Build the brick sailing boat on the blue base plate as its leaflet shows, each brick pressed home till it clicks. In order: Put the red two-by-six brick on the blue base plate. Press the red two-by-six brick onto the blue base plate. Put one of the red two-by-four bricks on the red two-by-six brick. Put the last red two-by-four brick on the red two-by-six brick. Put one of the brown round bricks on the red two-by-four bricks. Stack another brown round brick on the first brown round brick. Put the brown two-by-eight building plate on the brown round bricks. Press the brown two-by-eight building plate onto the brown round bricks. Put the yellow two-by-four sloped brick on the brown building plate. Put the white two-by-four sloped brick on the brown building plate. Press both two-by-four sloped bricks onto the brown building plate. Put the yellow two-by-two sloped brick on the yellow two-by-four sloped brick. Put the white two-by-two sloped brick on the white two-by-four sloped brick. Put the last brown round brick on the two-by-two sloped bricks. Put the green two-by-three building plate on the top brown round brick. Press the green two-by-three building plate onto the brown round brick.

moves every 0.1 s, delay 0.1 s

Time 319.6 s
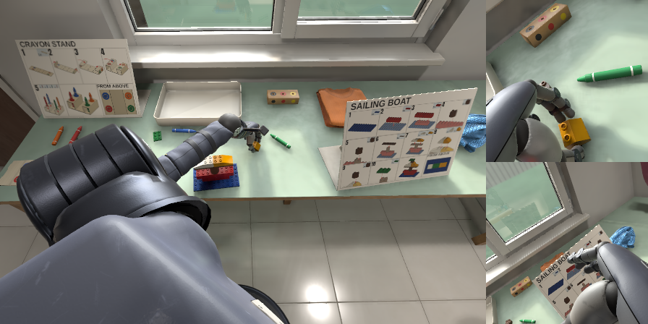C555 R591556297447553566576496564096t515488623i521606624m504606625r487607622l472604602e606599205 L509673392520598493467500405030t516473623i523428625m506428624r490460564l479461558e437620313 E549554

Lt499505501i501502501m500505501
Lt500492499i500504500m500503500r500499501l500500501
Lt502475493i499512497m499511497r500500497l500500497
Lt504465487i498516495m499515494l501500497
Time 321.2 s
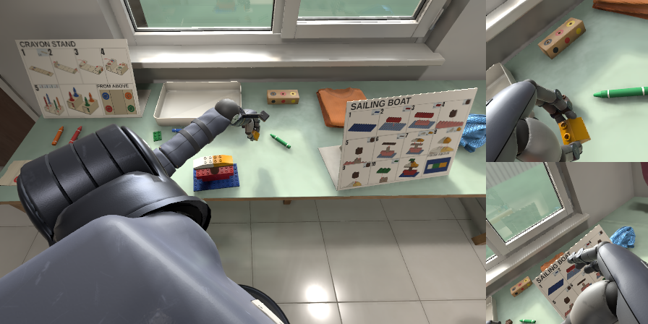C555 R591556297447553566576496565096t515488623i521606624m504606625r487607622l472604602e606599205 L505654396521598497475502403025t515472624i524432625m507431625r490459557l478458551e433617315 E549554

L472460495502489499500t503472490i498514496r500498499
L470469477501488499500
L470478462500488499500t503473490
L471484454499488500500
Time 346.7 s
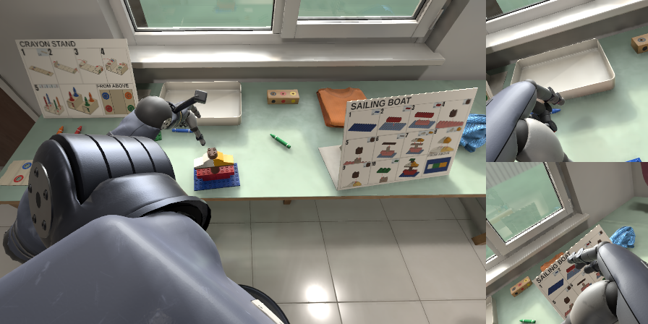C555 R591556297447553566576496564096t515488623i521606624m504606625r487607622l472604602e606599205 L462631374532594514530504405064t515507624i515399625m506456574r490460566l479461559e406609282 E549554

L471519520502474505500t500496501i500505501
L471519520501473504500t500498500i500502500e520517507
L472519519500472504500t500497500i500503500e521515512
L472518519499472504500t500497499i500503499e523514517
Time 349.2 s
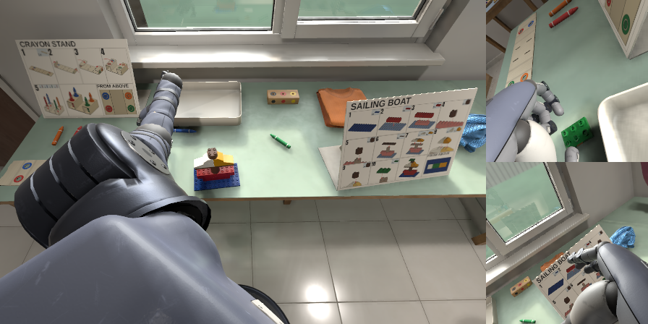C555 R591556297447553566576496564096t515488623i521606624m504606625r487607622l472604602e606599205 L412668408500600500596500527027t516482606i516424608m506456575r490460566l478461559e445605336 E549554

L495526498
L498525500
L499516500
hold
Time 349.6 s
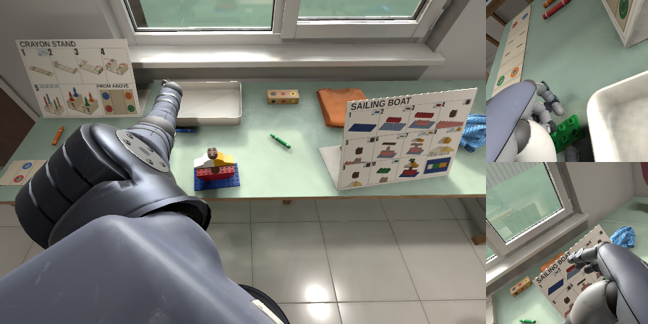C555 R591556297447553566576496564096t515488623i521606624m504606625r487607622l472604602e606599205 L410678408500600500596500528027t516482606i516424607m506456575r490460566l479461559e448600341 E549554

hold
Lt500498500i500502501
Lt501489500i501510501
Lt501488500i501512501
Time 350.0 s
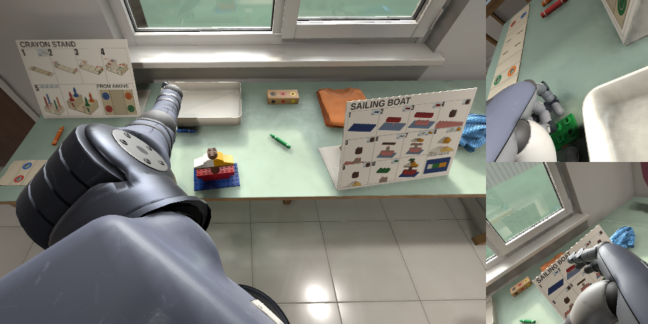C555 R591556297447553566576496564096t515488623i521606624m504606625r487607622l472604602e606600205 L410678408500600500596500528025t516481606i516425607m506456575r490460566l479461559e448600341 E549554

Li501507500
Lt500501500i500500499
L501503500t500502498i501504498m500500498r500500498l500500499
Lt500498498i501508497m500500497r500500497l501500497
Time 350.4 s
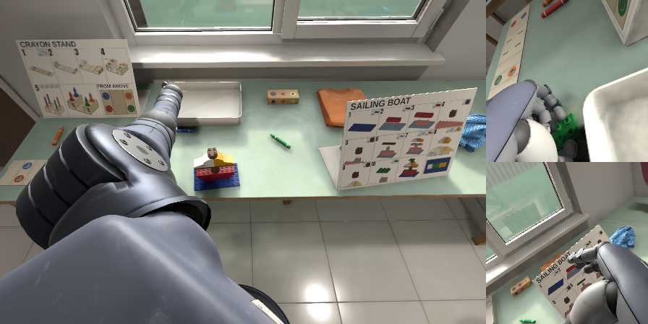C555 R591556297447553566576496564096t515488623i521606624m504606625r487607622l472604602e606599205 L410678408500600500596500528015t517475607i517431607m506456575r490460566l478461559e448599342 E549554

Lt500496498i501509497m500500497r500500497
Lt501493499i501509498m500500497r500500497l501499497
L501502499t501492498i501510497m500500497r500500497
Lm500500497r500500497l500500498
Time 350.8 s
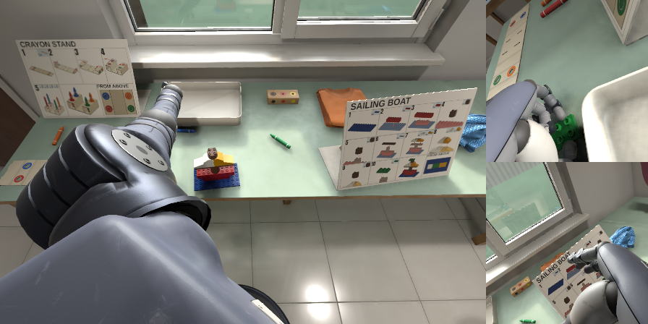C555 R591556297447553566576496564096t515488623i521606624m504606625r487607622l472604602e606599205 L410678408500600500596500528016t516475606i517433607m506456571r490460562l479460556e448599342 E549554

Li502510496m500500497r500500497l500500498
hold
L501502499m500500497r500499497l500499498
L502492500
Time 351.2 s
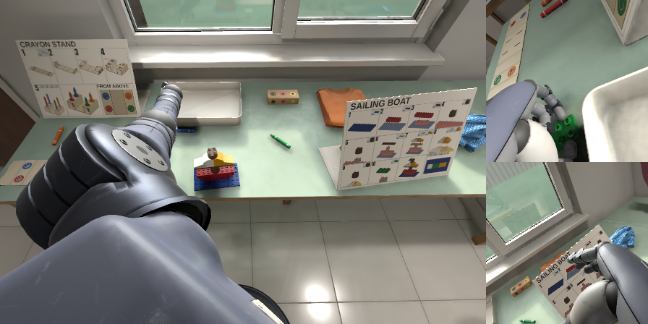C555 R591556297447553566576496564096t515488623i521606624m504606625r487607622l472604602e606599205 L410678408500600500596500528015t517475607i518433608m506456566r490460558l479459553e448599341 E549554

L503479500500501500500t501492497m500500497l500499498
L508468500501506500500r499499499
L515464500502513500500
L522463500503518501500m500499499r500499499
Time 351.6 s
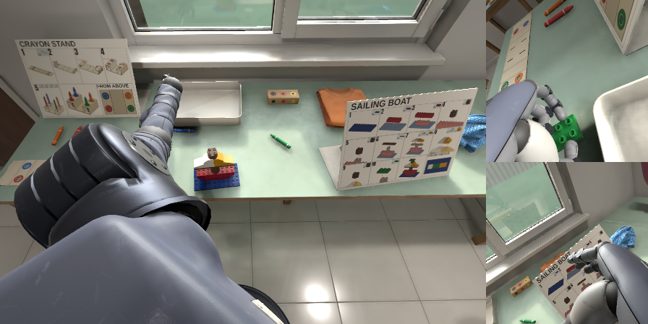C555 R591556297447553566576496565096t515488623i521606624m504606625r487607622l472604602e606599205 L414667408500600502598500519015t517475607i518433608m506456564r490459557l478459551e443608332 E549554

L530463501504521502500
L536463500504524502500e486514476
L540465496505527502500r499499499
L542468489505528502500
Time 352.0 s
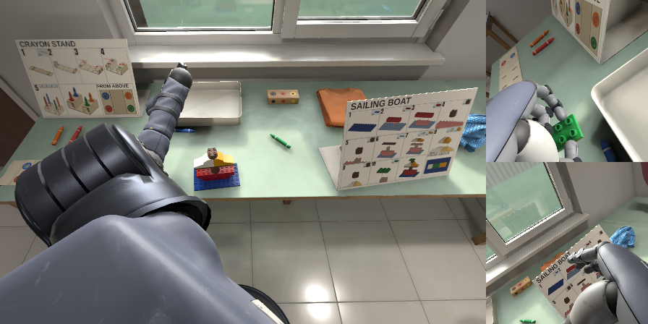C555 R591556297447553566576497565096t515488623i521606624m504606625r487607622l472604602e606599205 L427651408498600509599503486016t517475607i518433608m506455563r490458556l478459551e437615321 E549554

L541472481504528502500
L539475475502528502500
L536480468501529501500e477504470
L533484463500529501500e475502469
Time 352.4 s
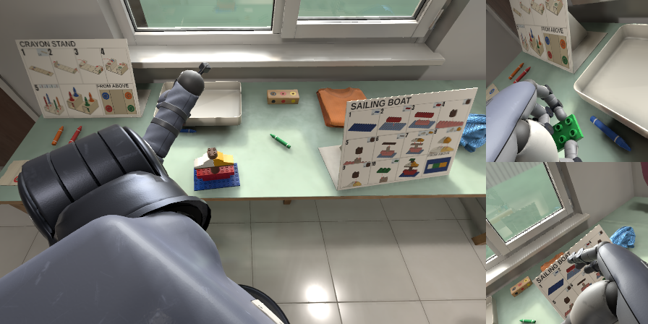C555 R591556297446553566576497565096t515488623i521606624m504606625r487607622l472604602e606599205 L446640396500599514582508443016t517475607i518433608m506455563r490458556l478459551e430618309 E549554

L531486460499529501500e476500469
L531487459498529500500e478498472
L531487458496528500500e479495476
L531488458495528500500e482494480
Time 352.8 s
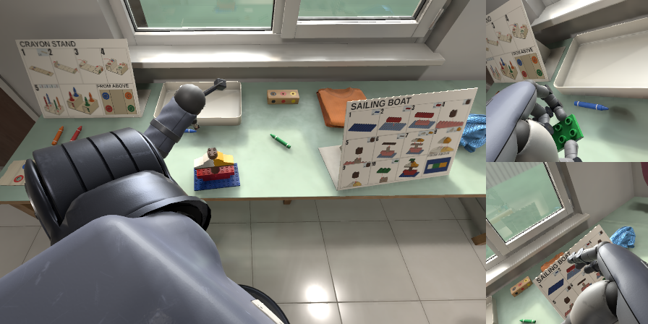C555 R591556297447553566576497565096t515488623i521606624m504606625r487607622l472604602e606599205 L459635379504599510552506415016t517475607i518433608m506455563r490458556l478459551e420618298 E549554

L531489458495527499500e484493483
L531492458495525499500e486494485
L529499460496523499500e489496484
L525508466497518499500e491498483
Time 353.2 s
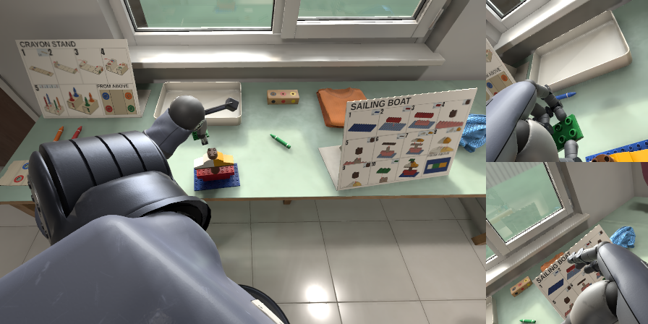C555 R591556297447553566576496565096t515488623i521606624m504606625r487607622l472604602e606599205 L472633362507600502520501402016t517475607i518433608m506455563r490458556l478459551e415615291 E549554

L516518479498510499500
L507520492
L501513498
hold
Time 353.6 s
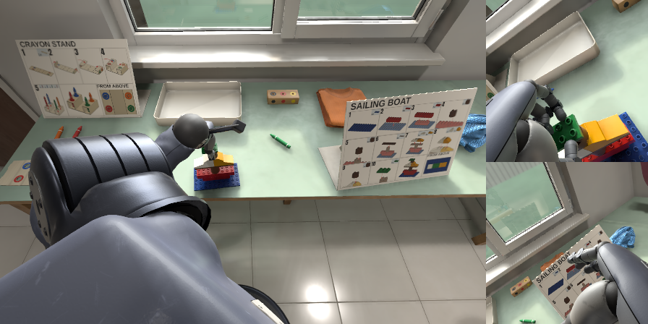C555 R591556297447553566576497564096t515488623i521606624m504606625r487607622l472604602e606599205 L474639358507600501515500401016t517475607i518433608m506455563r490458556l478459551e414616285 E549554

hold
hold
L500500500499501500500
L499501501498502500500
L499502501499502500500
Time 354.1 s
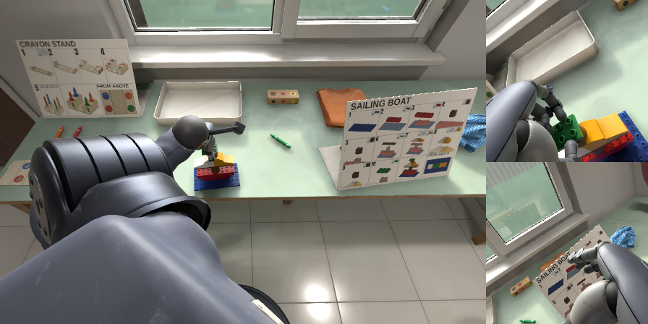C555 R591556297447553566576496564096t515488623i521606624m504606625r487607622l472604602e606599205 L474639358507600500514499401016t517475607i518433608m506455563r490458556l478459551e413615286 E549554

L499502501
L500502500
L500502500
L500503500
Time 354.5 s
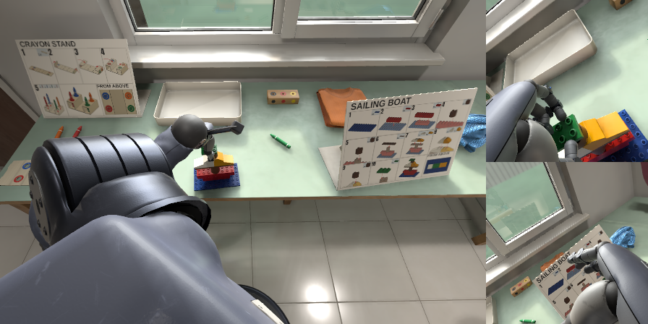C555 R591556297447553566576496564096t515488623i521606624m504606625r487607622l472604602e606599205 L474640358507600499513498401016t517475607i518433608m506455563r490458556l478459551e413615285 E549554

L500504500
hold
L500503500499500500500
hold
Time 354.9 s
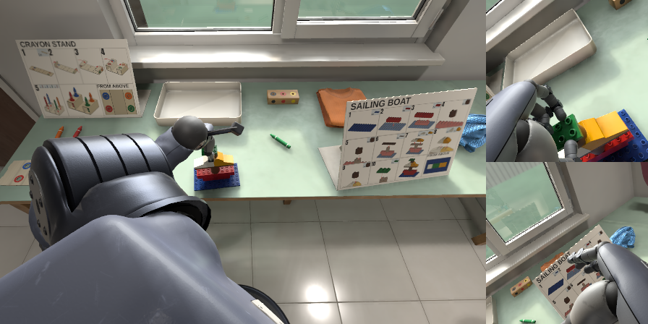C555 R591556297447553566576496564096t515488623i521606624m504606625r487607622l472604602e606599205 L474641359507600499512498401016t517475607i518433608m506455563r490458556l478459551e413615285 E549554

hold
L499501499
L499499499500500500500
hold
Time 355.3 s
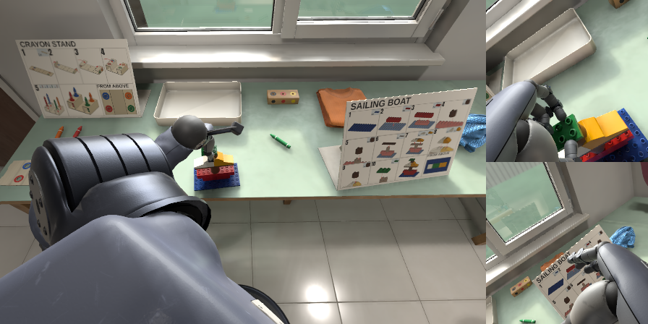C555 R591556297447553566576497564096t515488623i521606624m504606625r487607622l472604602e606599205 L474640358507600498512498401016t518475607i518433608m506455563r490458556l478459551e413615285 E549554

hold
L500501499
L500503500
hold
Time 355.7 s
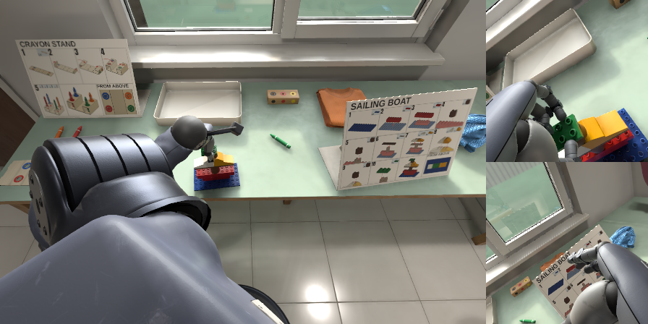C555 R591556297447553566576496564096t515488623i521606624m504606625r487607622l472604602e606599205 L474641358508600499512498401016t518475607i518433608m506455563r490458556l478459551e413615285 E549554

L500502500
hold
hold
L500500500
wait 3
Lt499494496i501508497r500499500
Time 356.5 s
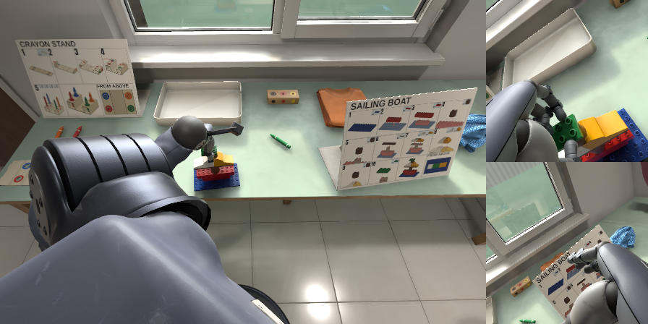C555 R591556297447553566576496564096t515488623i521606624m504606625r487607622l472604602e606599205 L474641358507600499512498401016t518475607i518433608m506455563r490458556l478459551e413615285 E549554

L500501500t499495497i501507498
L500502500t499497498i500505499
Lt500499500i500501500r500501500
Lt500501500i500499500
Lt500502500i500498499
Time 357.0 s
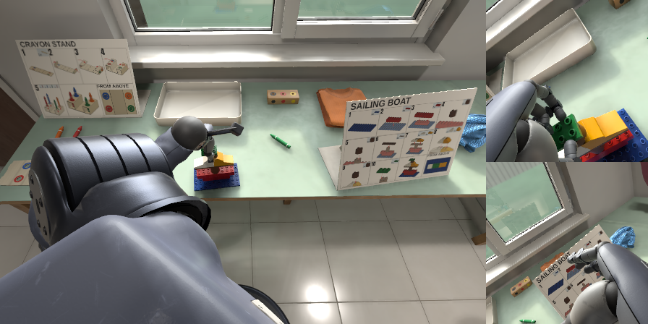C555 R591556297447553566576496564096t515488623i521606624m504606625r487607622l472604602e606599205 L474641358507600499512498401016t517475607i517433608m506455563r490458556l478459551e413615285 E549554

Lt500502500
hold
Lt500504500i500497500
L500499500
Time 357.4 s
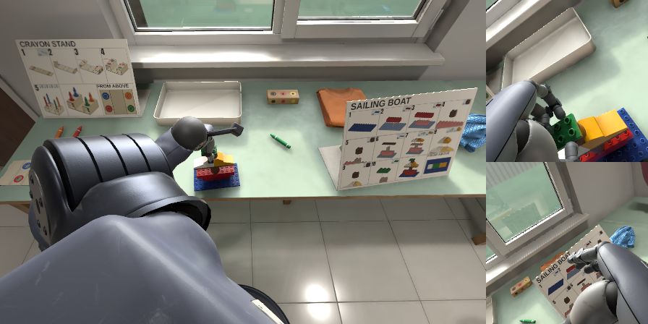C555 R591556297447553566576496564096t515488623i521606624m504606625r487607622l472604602e606599205 L474641358507600499512498401022t517479607i517429607m506455563r490458556l478459551e413615284 E549554

Lt500502500i500497500m500501503r500501502l500501501
Lt499499500m500501506r500501504l501503503
L500497498t499502500i499496500m500500506l500502505
L501490493m500500506r500501506l500501503
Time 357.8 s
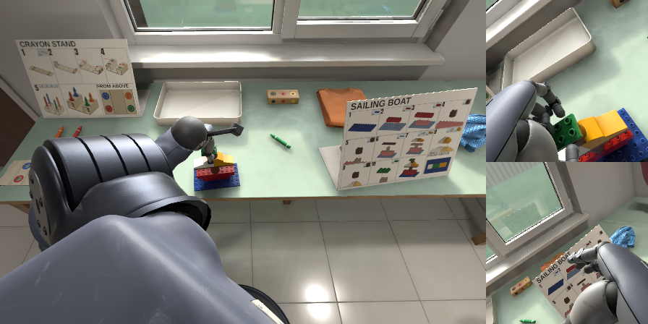C555 R591556297447553566576496564096t515488623i521606624m504606625r487607622l472604602e606599205 L474641358507600499512498401023t517480607i517427607m506456569r490459560l479461554e413615284 E549554

L502487488m500500505l500500502
L503492483r500500504l501500502
L503500482m500500502r500500502
L501505489r500500502l501500502
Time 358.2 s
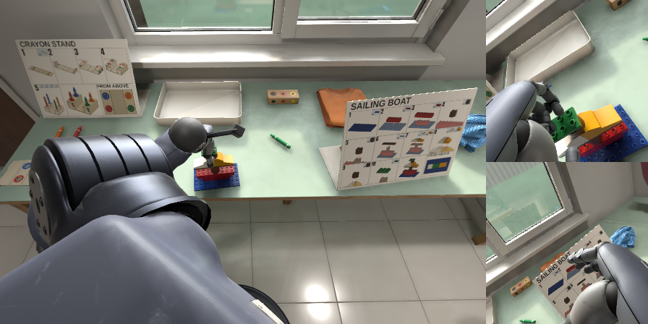C555 R591556297447553566576496565096t515488623i521606624m504606625r487607622l472604602e606599205 L475637352507600499512498401027t517482607i516424607m506456573r490460565l479461557e413615282 E549554

L500508497l500500502
L500511500
L500512499l500500501
L499515497
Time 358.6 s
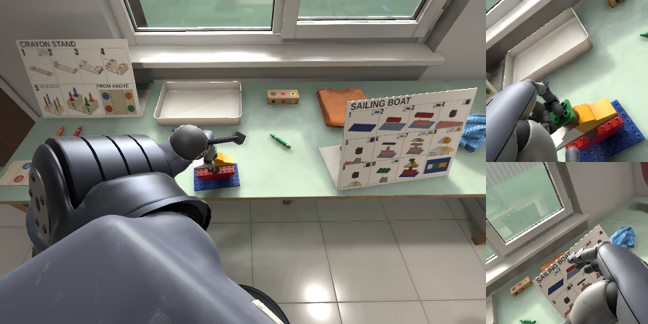C555 R591556297447553566576496564096t515488623i521606624m504606625r487607622l472604602e606599205 L475640351508600500512499401027t516482607i517425606m506456574r490460566l479461559e413615279 E549554

L498516497i500498503
L498515497i499498504
L499509499
L499495501e499499512
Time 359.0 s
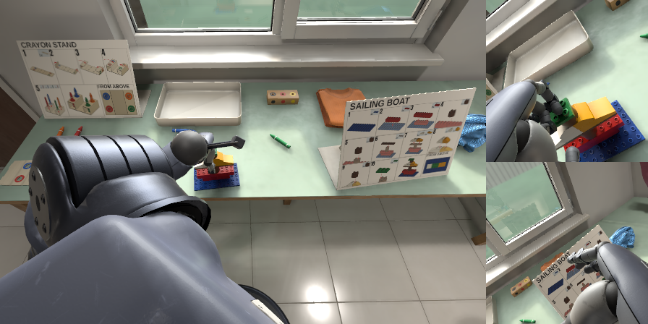C555 R591556297447552566576496564096t515488623i521606624m504606625r487607622l472604602e606600206 L475641351508600502512501401027t516482607i517423605m506456574r490460566l479461559e412615278 E549554

L500486502i499500505
L500488502
L500494500i500501500
Li500501498
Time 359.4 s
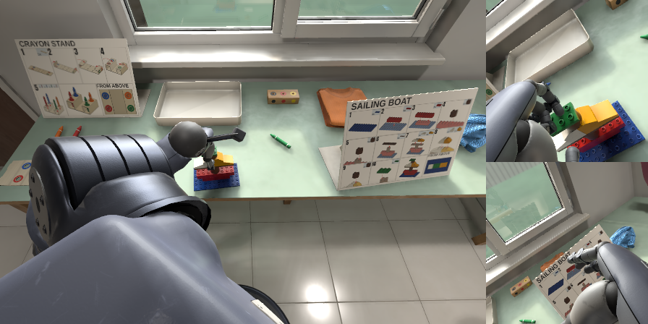C555 R591556297447553566576496565096t515488623i521606624m504606625r487607622l472604602e606599205 L475637351507600499513498401027t516482607i516423610m506456574r490460566l479461559e412615281 E549554

hold
L496498502
L485492507
L472487510500500498500
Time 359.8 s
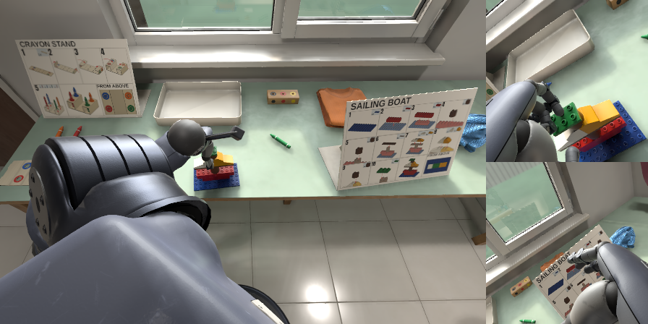C555 R591556297447553566576497565096t515488623i521606624m504606625r487607622l472604602e606599205 L471634353508600499512498401027t517482607i516424608m506456574r490460566l479461559e411614281 E549554

L459485510501498495500
L450486509502496491500t499503501i499497500
L445487508503496488500
L444488507503495486500t499505505i499495505
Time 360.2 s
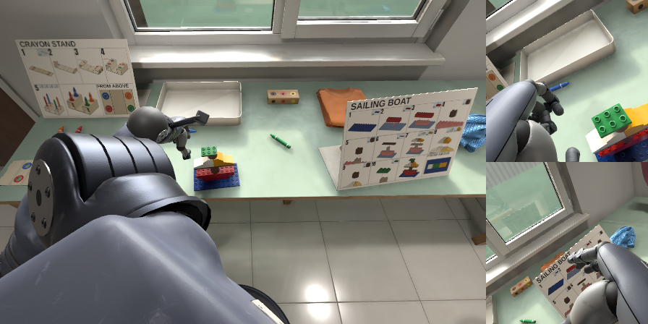C555 R591556297447553566576496565096t515488623i521606624m504606625r487607622l472604602e606599205 L450629357522598502517498401031t516485608i516421608m506456574r490460566l479461559e405607267 E549554

L444489506504494485500
L444490506504494485500t500504506i500496507e502493470
L444490506504495486500t500504505i500497505e503496479
L449490505504495488500t500503505i500495507
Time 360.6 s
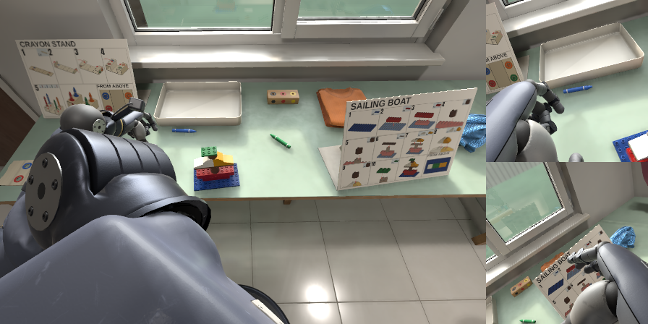C555 R591556297447553566576496565096t515488623i521606624m504606625r487607622l472604602e606599205 L430624359540591509523499403039t515490614i515416616m506456574r490460566l479461559e404603255 E549554

L459492504504496491500t500504506
L473495503503498494500i500498503e504504500
L488498501501499497500e505507502
hold
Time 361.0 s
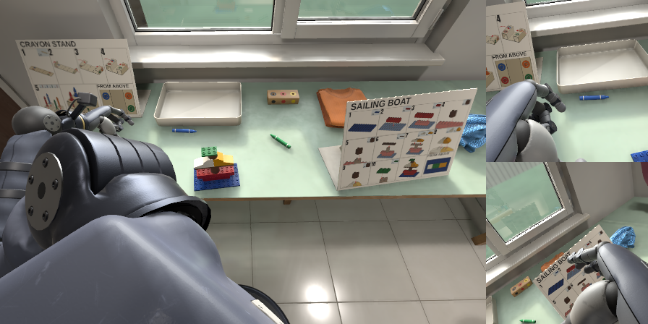C555 R591556297447553566576496564096t515488623i521606624m504606625r487607622l472604602e606600205 L418622360548587514527500404044t515494620i515412621m506456574r490460566l479461559e406604253 E549554

hold
hold
L500500500
hold
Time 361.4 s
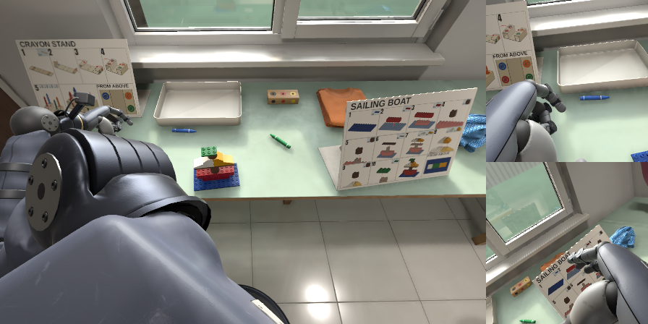C555 R591556297447553566576496564096t515488623i521606624m504606625r487607622l472604602e606599205 L418622360548587514527500404044t515494620i515412621m506456574r490460566l479461559e406604253 E549554

hold
hold
hold
hold
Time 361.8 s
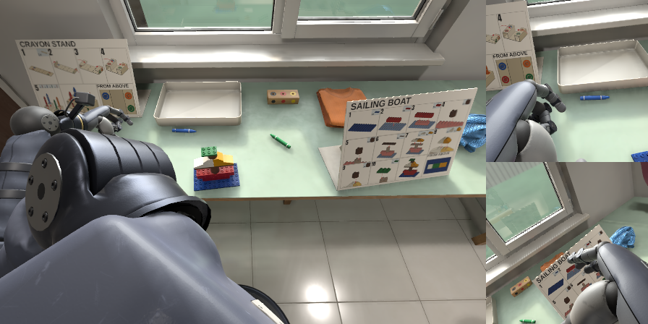C555 R591556297447553566576496564096t515488623i521606624m504606625r487607622l472604602e606599205 L418622360548587514527500404044t515494620i515412621m506456574r490460566l479461559e405604254 E549554

hold
hold
hold
hold
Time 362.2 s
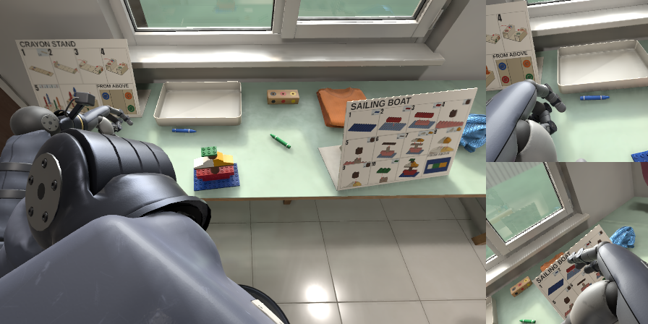C555 R591556297447553566576496564096t515488623i521606624m504606625r487607622l472604602e606599205 L418622360548587514527500404044t515494620i515412621m506456574r490460566l479461559e406604254 E549554

done
